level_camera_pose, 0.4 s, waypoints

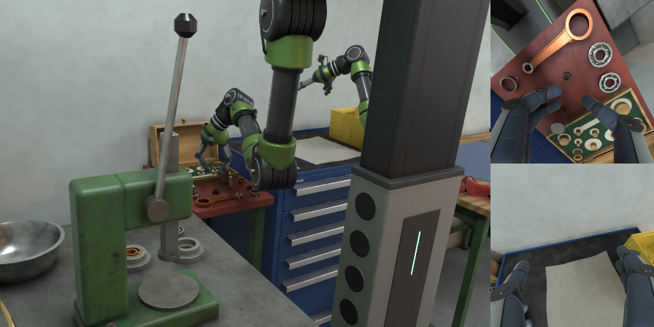R 272 297 1777, -31 64 70, 91 0 40, 126, tips 0 -75 146, 12 74 147, -12 74 147. L -75 507 1403, 0 100 0, -99 0 17, 29, tips 0 22 144, 12 -24 146, -12 -24 146. Base. Camera 1489, 2 33 95, 100 -6 0
R568574694469564570591500540126t500500500i500500500m500500500 L481627601500600500401500517029t500500500i500500500m500500500 B500500500

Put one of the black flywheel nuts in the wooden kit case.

L484634597500600500413500549037t500505501i500497501m500497501
